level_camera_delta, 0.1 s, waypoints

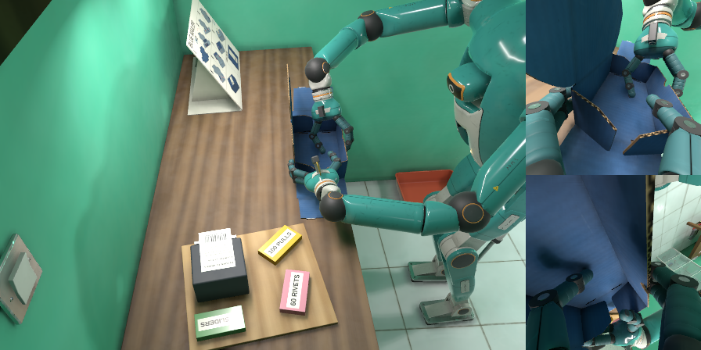R 165 874 1054, 19 84 -51, 89 -37 -28, 60, tips 0 -37 144, 12 39 146, -12 39 146. L 91 848 967, -15 21 97, 97 -18 18, 97, tips 0 57 146, 12 -56 147, -12 -59 146. Base. Camera 907, -4 68 73, 100 6 0

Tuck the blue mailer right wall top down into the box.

R498512503501500497527t500473500i500500500m500499499 L501508500498502509496t500500500i500501500m500508501 B500500500
